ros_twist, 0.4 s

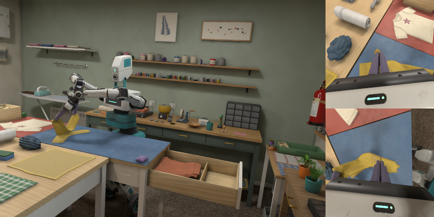R 446 -130 300, 16 -1 -99, -99 4 -16, 3. L 645 -42 297, 39 -52 -76, -66 -73 17, 4. Base. Camera 1522 1558 724, -80 -58 -17, -60 80 8

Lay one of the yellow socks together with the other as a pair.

right_twist: {linear: {x: -0.044, y: 0.020, z: -0.054}, angular: {x: 0.00, y: -0.10, z: 0.00}}
right_gripper: {position: 0.005}
left_twist: {linear: {x: 0.018, y: 0.041, z: -0.051}, angular: {x: -0.04, y: 0.09, z: 0.00}}
left_gripper: {position: 0.000}
cmd_vel: {linear: {x: 0.000, y: 0.000}, angular: {z: 0.000}}
